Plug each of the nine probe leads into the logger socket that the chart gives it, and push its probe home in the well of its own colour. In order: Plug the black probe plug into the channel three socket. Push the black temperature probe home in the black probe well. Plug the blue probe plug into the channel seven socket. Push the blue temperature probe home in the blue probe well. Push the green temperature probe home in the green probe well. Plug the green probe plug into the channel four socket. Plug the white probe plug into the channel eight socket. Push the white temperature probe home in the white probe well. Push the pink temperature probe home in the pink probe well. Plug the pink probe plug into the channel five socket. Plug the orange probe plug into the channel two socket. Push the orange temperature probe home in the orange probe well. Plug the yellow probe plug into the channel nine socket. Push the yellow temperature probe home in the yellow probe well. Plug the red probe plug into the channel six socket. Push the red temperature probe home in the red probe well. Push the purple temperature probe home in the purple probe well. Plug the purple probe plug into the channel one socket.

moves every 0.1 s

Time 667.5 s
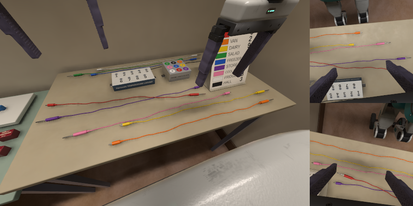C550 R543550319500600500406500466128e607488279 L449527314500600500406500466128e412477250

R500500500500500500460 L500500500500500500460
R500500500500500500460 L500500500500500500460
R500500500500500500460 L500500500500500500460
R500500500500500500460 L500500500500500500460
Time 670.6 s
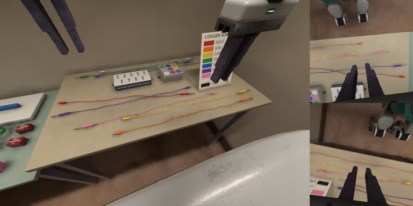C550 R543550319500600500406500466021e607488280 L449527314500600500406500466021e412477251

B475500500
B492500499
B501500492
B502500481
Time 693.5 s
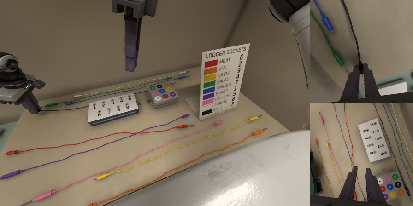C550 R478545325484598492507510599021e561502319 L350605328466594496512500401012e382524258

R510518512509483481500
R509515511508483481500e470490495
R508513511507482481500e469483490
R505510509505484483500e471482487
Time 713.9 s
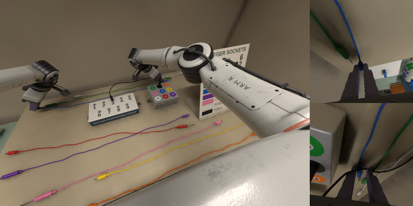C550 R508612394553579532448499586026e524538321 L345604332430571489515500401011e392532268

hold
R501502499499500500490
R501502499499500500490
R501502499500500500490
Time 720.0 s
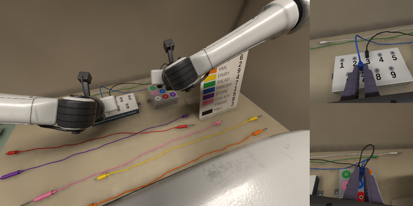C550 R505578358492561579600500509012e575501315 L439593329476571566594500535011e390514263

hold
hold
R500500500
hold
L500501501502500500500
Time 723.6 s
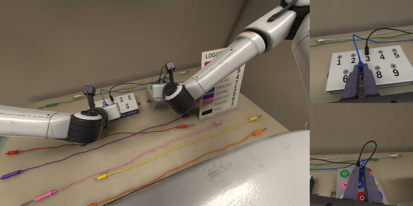C550 R505586359491548587600502509012e569509321 L439600330475565571594497535011e391521266

hold
hold
R500507501 L500510499
R500511501 L501517498
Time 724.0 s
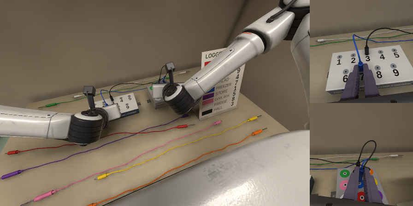C550 R505586359491548587600502509012e569510321 L439600330475565572594497535011e391522267

R500519500 L501520498
R500525500e492512505 L501522497e500508503
R500523500e493509504 L500522497496501497500e499506500
R500519500
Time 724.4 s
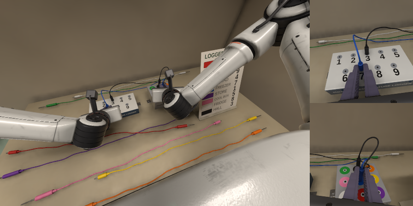C550 R505590360491546589600503509012e565514324 L439601331473562574594498535012e392523269

hold
L501521498
R500509500 L500513499
R500504501 L500505500
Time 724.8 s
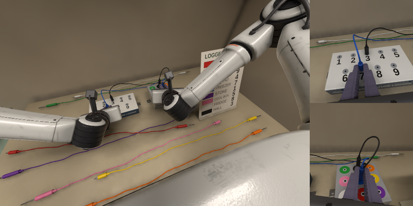C550 R505591359491546588600502509012e565514323 L439601330474562574594497535012e392523268

R500502501 L500503501
hold
L500503500
hold
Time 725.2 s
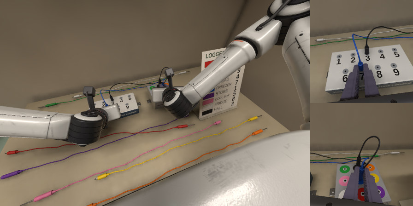C550 R505591359491549587600502509012e567512322 L439600330476565572594497535012e391521266

L500503500499500500510
L500501500499500500506
L500500500
hold
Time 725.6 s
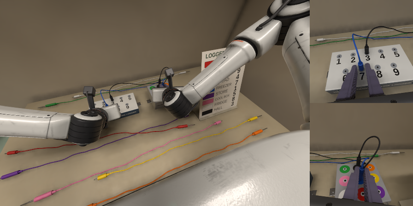C550 R505591359491549587600502509012e567512322 L439600329475566571594497535022e391521266

L500499501
L500496501
L500494500
L500495500
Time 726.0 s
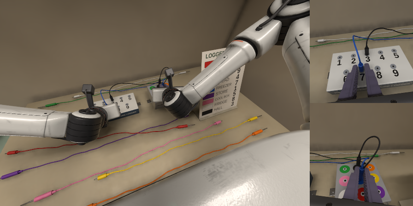C550 R505591359491549587600502509012e567512322 L439599329476566571594497535018e390520266

hold
hold
hold
L500501500500500500482
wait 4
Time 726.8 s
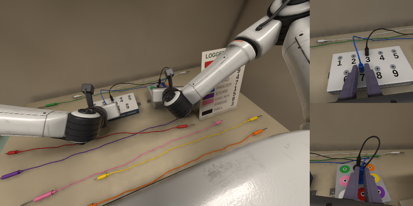C550 R505591359491549587600502509012e567512322 L439598329476566571594497535018e390520265

hold
hold
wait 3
L501507499501500500500
L501513498502500501500e505508506
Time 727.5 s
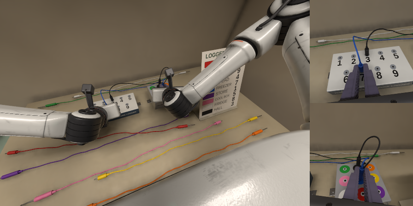C550 R505591359491549587600502509012e567513322 L439599330475565572594497535012e390521266

L501517497501500500500
L501518497
hold
L501516497
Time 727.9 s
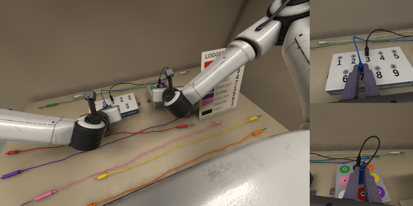C550 R505591359491549587600502509012e567513322 L439600330474560575594497535012e392523268

L500507498
L500500500
L500498500
hold
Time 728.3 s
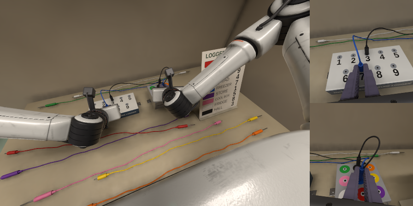C550 R505591359491549587600502509012e567512322 L439600329475564573594497535012e391521266

hold
R500502501499500500510 L500499500500500500510
R500501501499500500506 L500500500500500500506
hold
hold
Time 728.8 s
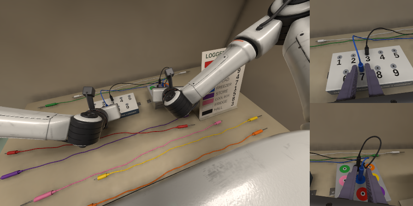C550 R505591359491549586600502509017e567512322 L439600329475564572594497535022e391521266

L500501500
hold
hold
hold
hold
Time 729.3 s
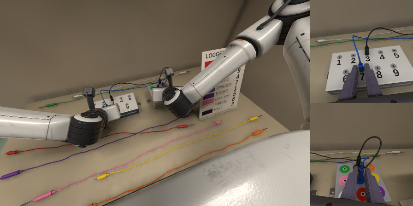C550 R505591359491550586600502509018e567512322 L439600329475564573594497535018e391521266

R500491490500500499513 L504491492499500502511
R499480481499499498500e499484495 L508478484498501503500e506482500
R495464480498496498500e508471487 L511461485498503502500e500469492
R488451485495493498500e520464479 L511450492495506500500e494464480
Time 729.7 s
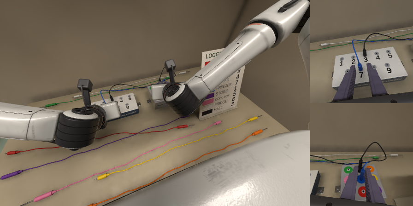C550 R503580352489552585599500513025e568506319 L443588324476566571595500532029e392514265

R474449488490487497500e528465474 L509448502489512498500e483465467
R461455488485481496500e525472476 L506453511485518497500e478474462
R456468486483477494500e516483483 L499470516482523497500
R457482484482474493500e505492492 L491488516480525498500
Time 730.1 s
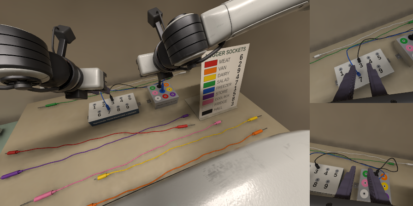C550 R487562346471570565591498541031e578493310 L443571329497582557600501504029e384503251

R463493483482473491500 L484498509479526500500
R471498482483472489500 L480500500479527503500
R482501481484472486500 L474501492480527505500
R492501482485472485500 L469501488480527507500
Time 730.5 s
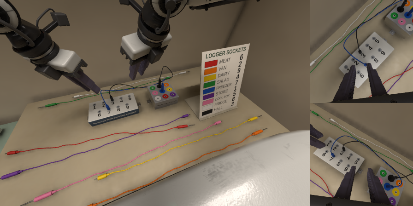C550 R477561339465587536570499571031e575494311 L435571329509594531595501470029e381507250

R501502486487471484500 L461501486480527509500
R509502491489471483500 L454501486481527511500
R517501498491472481500 L445500490483527513500
R523500506493472480500 L438500494484527515500
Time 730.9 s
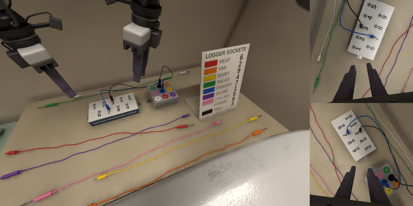C550 R481561336484599506530499595031e567497315 L412571323499600498572500431029e384509254

R527500516495472479500 L433501500486527517500
R529501526498472479500 L430501507488527519500
R530501536500472479500 L429501515490526520500
R530500546502472479500 L430502522492524520500e518502518
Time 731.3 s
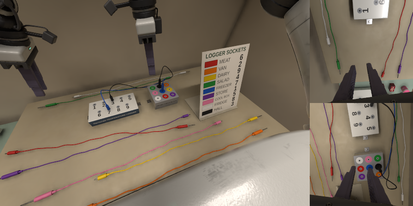C550 R494561349514599501488500599031e555499318 L382571327470595486541500409029e390510261

R526501556505472479500e466503500 L435506528494523519500
R522501564507473479500e464505499 L440510533496522518500
R515503569509474481500e464511500 L448518534498519517500
R509508570510475483500 L457527532499516515500
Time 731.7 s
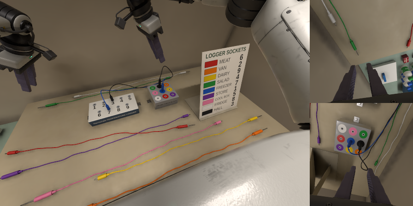C550 R502562376537591520450501587031e540503318 L358577340446584492513499401029e396515269

R503517566511478486500 L473537523500511510500
R497526559510481489500 L487544513501506506500
R495536544508485492500 L495542507501503503500
R495544529506490495500 L499534503
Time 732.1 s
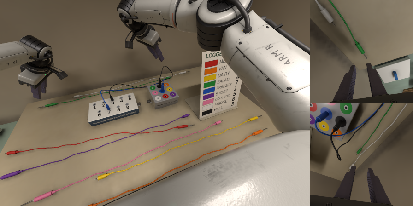C550 R501575397543581539431502572031e528515319 L353595344440580496505499400029e398526273

R497549516504495498500 L501519501
R499549507 L501507501
R499543502
R499535500
